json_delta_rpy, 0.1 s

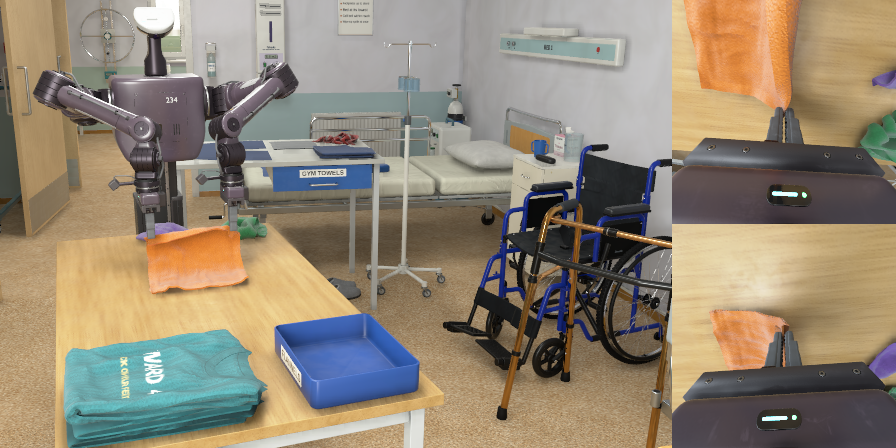R 529 -96 957, 1 1 -100, -100 0 -1, 4. L 528 134 957, 1 -1 -100, -100 1 -1, 3. Base. Camera 2532 -297 1530, -90 34 -27, 35 94 0

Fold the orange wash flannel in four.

{"right": {"position": {"x": -0.8, "y": 0.1, "z": -0.9}, "rotation": {"roll": -0.1, "pitch": 0.3, "yaw": 0.0}, "grip": 0.00}, "left": {"position": {"x": -1.2, "y": 0.1, "z": -1.1}, "grip": 0.00}}
